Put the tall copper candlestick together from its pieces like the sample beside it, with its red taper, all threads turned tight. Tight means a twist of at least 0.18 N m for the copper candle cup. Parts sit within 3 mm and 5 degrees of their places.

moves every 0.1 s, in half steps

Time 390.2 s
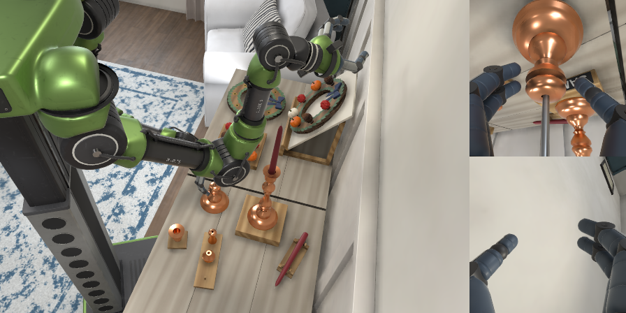C550 R574619444569508572439454564070t500456645i512543647m488543647e500688409 L495794463525592470580498559062t500540645i512461646m488461646e383720492

L470486541
L460470554504502502500
L457452553510504502500
L467420535514506503500
L481390515517506504500
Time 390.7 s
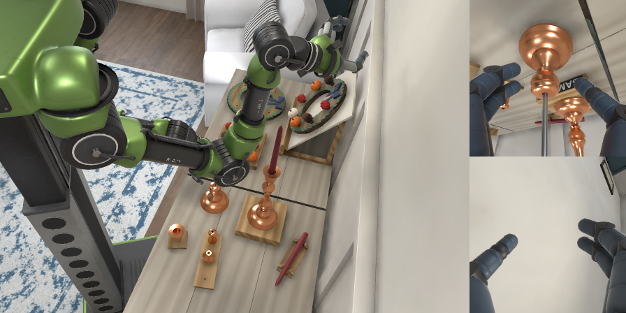C550 R574618444569508572439454564070t500456645i512543647m488543647e500688409 L488785471523594474582496558062t500540645i512461646m488461646e375718491

L496366498518508502500
L505358487518508502500
L514360474517510501500
L524370456517510501500
L536408426517512504500
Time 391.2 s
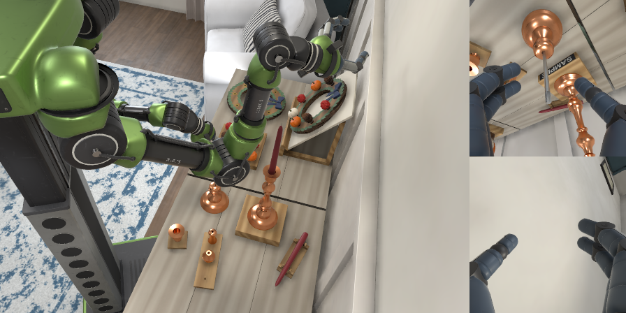C550 R574619444569508572439454564070t500456645i512543647m488543647e500688409 L491758467521596484585490552062t500540645i512461646m488461646e378718494

L544456400515512508500
L539512383514512512500
L529552378512512513500
L513582384511510515500
L500598391511510515500
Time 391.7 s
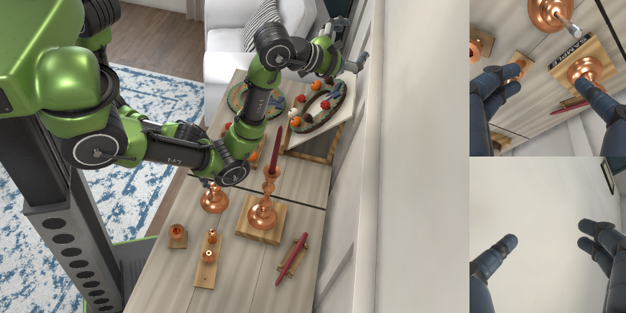C550 R574619444569508571439454564070t500456645i512543647m488543647e500688409 L498763445512599492589492544062t500540645i512461646m488461646e399723490

L492606396508508514500
L487610398509508513500
L487610398508508514500
L487606400508508512500
L489592415507508510500
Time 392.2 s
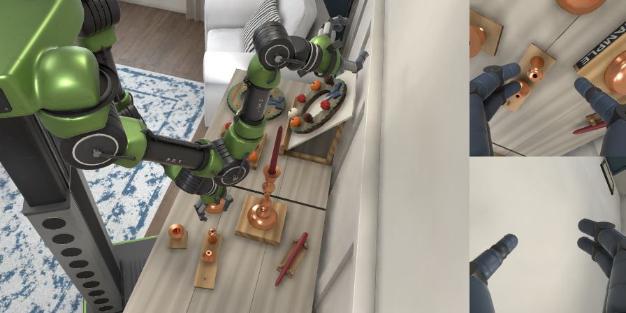C550 R574619444569508571439454564070t500456645i512543647m488543647e500688409 L496782427503600498592498539062t500540645i512461646m488461646e412723481

L490572433504506507500
L492544459503504506500
R494500505 L492522480
hold
hold
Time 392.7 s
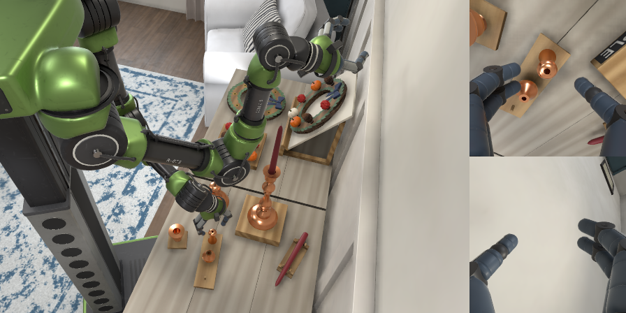C550 R574619444569508572439454564070t500456645i512543647m488543647e500688409 L495791417499600500593500537062t500540645i512461646m488461646e417722474

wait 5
L499500501
hold
hold
hold
L497518500t500496500i500504500m500504500
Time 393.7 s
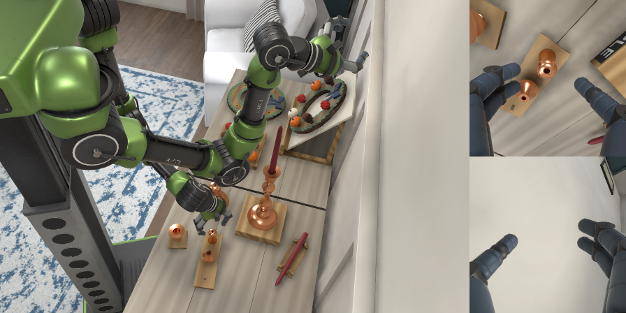C550 R574619444569508572439454564070t500456645i512543647m488543647e500688409 L495791417499600500593501537062t500540645i512461646m488461646e417722474

L497536500499500499500t500495500i500505500m500505500
L496554501m500505500
L497558503t500495500i500505500m500505500
L497552503t500495500i500504500m500505500
L499542501i500504500m500505500
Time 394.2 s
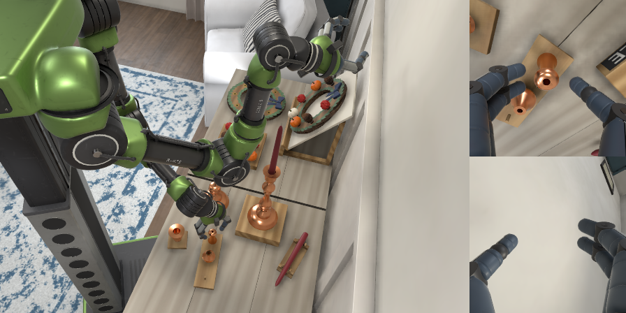C550 R574619444569508572439454564070t500456645i512543647m488543647e500688409 L495799417500600500593500537050t500534645i512467646m488467647e418722473

Lt500497500m500503500
hold
Lt500496500i500503500m500503500
L496502501t500500501i500499500m500501500
Li500501500
Lt500501500m500499500
Lt500495500i500504501m500504500
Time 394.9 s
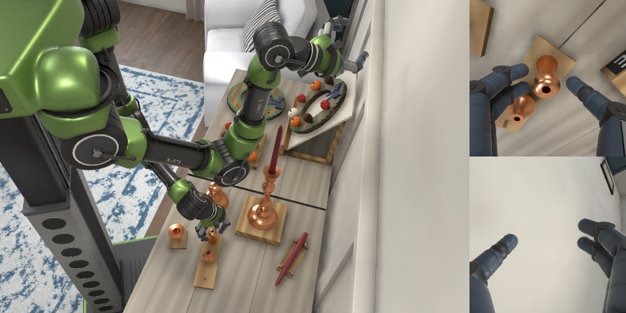C550 R574619444569508572439454564070t500456645i512543647m488543647e500688409 L495803417500600500593500537042t500531646i512470646m488471647e419721472

Li500504500m500505500
L497500503t500495500i500505500m500505500
Lt500494500i500505500m500505500
Lt500494500i500505500m500505500
Lt500494500i500505500m500505500
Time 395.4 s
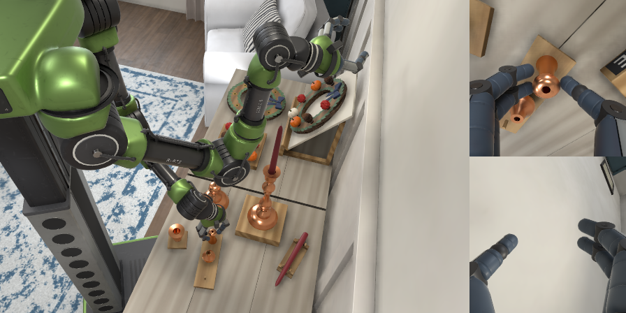C550 R574619444569508572439454564070t500456645i512543647m488543647e500688409 L495803417500600500593500537027t500522646i512477647m488478647e419721472

Lt500494500i500505500m500505500
Lt500494500i500505500m500505500
Lt500494500i500505500m500505500
Lt500494500i500505500m500505500
Lt500494500i500505500m500505500
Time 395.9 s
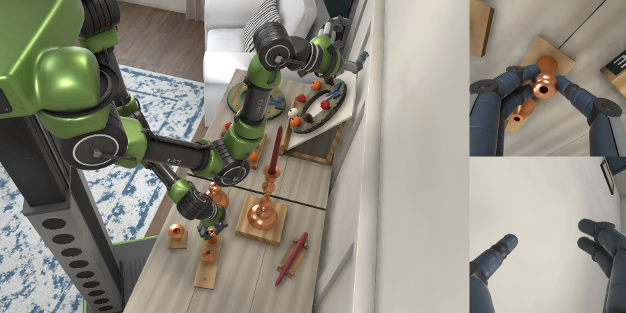C550 R574619444569508572439454564070t500456645i512543647m488543647e500688409 L495803417500600500593500537013t500514646i512483647m488484647e419721472

Lt500499500i500505500m500502500
Lt500496498i500502499m500502499
Lt500491496i500505498m500506498
Lt500486493i500508496m500509496
Li500509496m500511496
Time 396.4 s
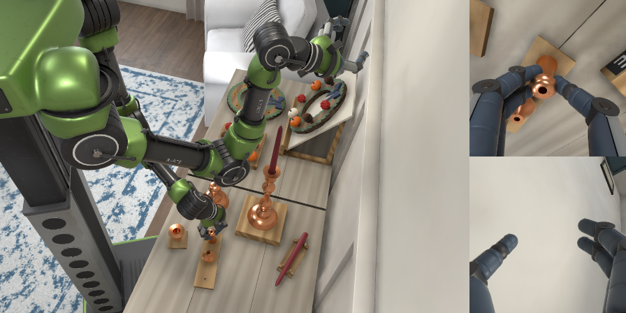C550 R574619444569508572439454564070t500456645i512543647m488543647e500688409 L495803417500600500593500537008t500511645i512486647m488486647e419721472

L497496503i500510497
L497476503i500510496m500511496
L497450503
L495422510
L493402522
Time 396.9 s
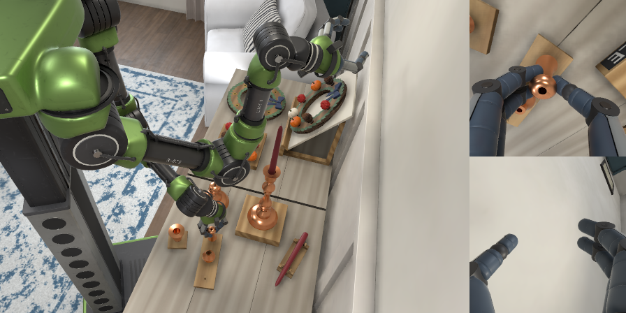C550 R574619444569508572439454564070t500456645i512543647m488543647e500688409 L495797418500600500593500537007t500511645i512486646m488486646e418722474

L491390546
L489384570501502499500
L486382589
L486382597499502499500
L489380597
